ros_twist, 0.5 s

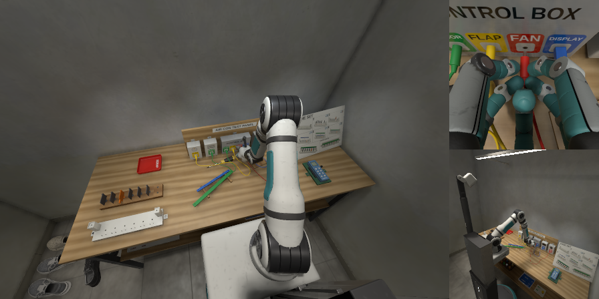R 662 -111 59, 72 1 -69, -55 -59 -59, 19, tips 0 -22 146, 19 -6 146, 7 6 143, 12 -17 93, -7 -4 143. Base. Head -14 49. Camera 19 167 878, 64 -16 -75, -24 -97 0

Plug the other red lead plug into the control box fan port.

twist: {linear: {x: 0.015, y: -0.001, z: -0.002}, angular: {x: 0.00, y: 0.00, z: 0.00}}
gripper: {position: 0.015}
thumb: {thumb_x: 0.000, thumb_y: 0.000, thumb_z: 0.000}
index: {index_x: 0.000, index_y: 0.000, index_z: 0.000}
middle: {middle_x: 0.000, middle_y: 0.000, middle_z: 0.000}
ring: {ring_x: 0.000, ring_y: 0.000, ring_z: 0.000}
little: {little_x: 0.000, little_y: 0.000, little_z: 0.000}
cmd_vel: {linear: {x: 0.000, y: 0.000}, angular: {z: 0.000}}
head: {pan: 0.00, tilt: 0.00}
